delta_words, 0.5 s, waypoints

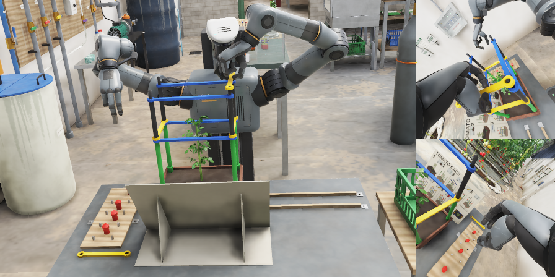R -347 514 1460, 1 100 1, 7 1 -100, 30, tips 17 24 124, 26 70 124, 6 70 125, -13 40 67. L 37 438 1439, -4 100 -2, 99 5 12, 2, tips 17 -32 107, 25 -57 109, 6 -45 63, -14 -43 57. Base. Camera 910, -3 40 91, 100 8 0

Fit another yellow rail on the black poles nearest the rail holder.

R right 0 open 1t500500500i500500500m500500500r500500500 L down 10 close 2t503487494i499513491m500500500r500501501 B500500500
